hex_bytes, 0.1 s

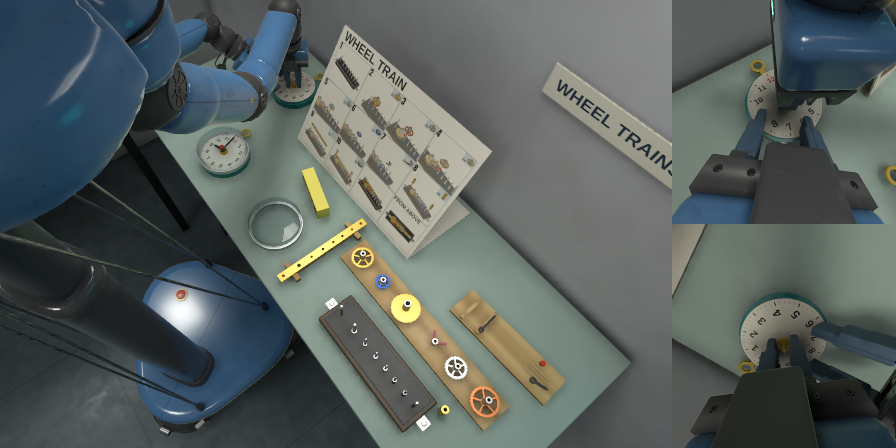R -130 916 947, 0 100 1, -100 0 -3, 19. L -176 913 956, 74 66 -14, -19 0 -98, 50. Base. Camera 955, -1 88 47, 100 1 0

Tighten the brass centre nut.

7FB7FE8008037FA801A2D800800800800800800789800800800
